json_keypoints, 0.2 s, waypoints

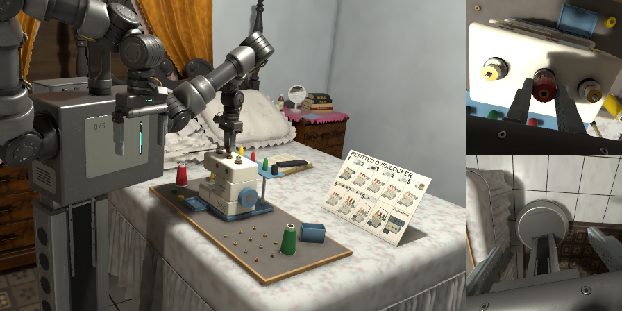R 373 -110 1222, 0 0 -100, 0 -100 0, 110. L 15 660 980, 0 0 -100, -96 28 0, 29. Base. Camera 1148 -764 1529, -58 75 -30, 77 63 7
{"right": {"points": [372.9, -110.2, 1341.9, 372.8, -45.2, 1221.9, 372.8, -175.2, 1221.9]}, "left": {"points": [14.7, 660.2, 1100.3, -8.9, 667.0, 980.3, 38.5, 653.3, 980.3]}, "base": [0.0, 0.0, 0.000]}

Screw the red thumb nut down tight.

{"right": {"points": [373.1, -110.2, 1341.9, 372.8, -45.3, 1221.9, 372.8, -175.3, 1222.0]}, "left": {"points": [15.4, 660.5, 1101.0, -0.2, 673.3, 981.0, 30.9, 647.5, 981.0]}}
